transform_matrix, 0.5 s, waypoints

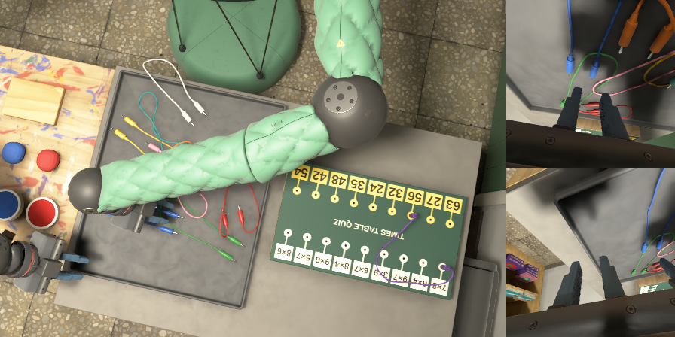R 887 -291 111, 17 51 -85, -95 32 0, 26. L 767 -118 71, 17 50 -85, -95 31 0, 26. Base. Camera 801 87 1137, -13 0 -99, -1 100 0
right matrix: -0.273 -0.946 0.174 0.887 -0.800 0.324 0.506 -0.291 -0.535 -0.001 -0.845 0.111; gripper: 0.026
left matrix: -0.263 -0.950 0.166 0.767 -0.806 0.311 0.504 -0.118 -0.530 -0.001 -0.848 0.071; gripper: 0.026
base: 0.000 0.000 0.000

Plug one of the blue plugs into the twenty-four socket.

right matrix: -0.272 -0.946 0.173 0.888 -0.800 0.323 0.505 -0.290 -0.534 -0.001 -0.845 0.110
left matrix: -0.263 -0.950 0.165 0.767 -0.807 0.311 0.503 -0.116 -0.529 -0.001 -0.849 0.070
